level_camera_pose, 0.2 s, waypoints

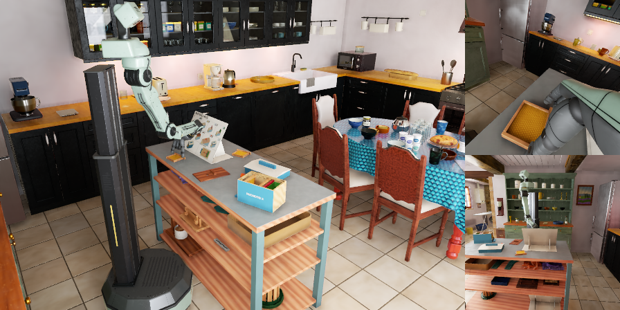R -400 969 2365, -23 95 -23, -70 1 72, 78, tips 19 -11 148, 20 120 150, 8 52 90, -13 48 80. Base. Camera 1007, 0 39 92, 100 1 0
R400742841477595477430501572078t500500500i500500500m500500500r500500500 B500500500

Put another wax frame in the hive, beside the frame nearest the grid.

R399746841477594477431501572077i500502499 B501500500
